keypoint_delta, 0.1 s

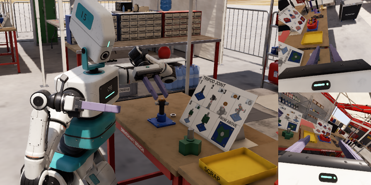R -78 401 1046, 99 13 -3, 2 -36 -93, 128. L 96 461 1370, 42 57 -70, -86 1 -50, 43. Base. Camera 743, 0 31 95, 100 0 0

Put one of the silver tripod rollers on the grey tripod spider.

R500500500 L529504541498507505499504504 B500500500
